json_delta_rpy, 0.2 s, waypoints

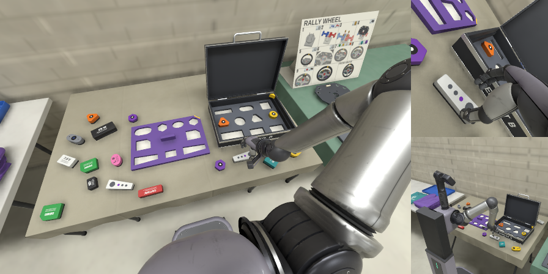R 377 -271 60, 0 -1 -100, 100 10 0, 48, tips 12 9 105, 20 69 106, 5 70 106, -8 34 55. Base. Head -14 57. Camera 118 -19 664, 52 -13 -84, -25 -97 0

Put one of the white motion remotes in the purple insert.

{"arm": {"position": {"x": -2.1, "y": 1.8, "z": -13.7}, "rotation": {"roll": 0.2, "pitch": 0.0, "yaw": 0.2}, "thumb": {"thumb_x": 0.0, "thumb_y": 0.2, "thumb_z": 0.0}, "index": {"index_x": 0.0, "index_y": 0.2, "index_z": 0.0}, "middle": {"middle_x": 0.0, "middle_y": -0.1, "middle_z": 0.0}, "ring": {"ring_x": 0.0, "ring_y": 0.0, "ring_z": -0.6}}, "base": {"forward": -0.1, "left": 0.1, "turn_left": 0.0}}
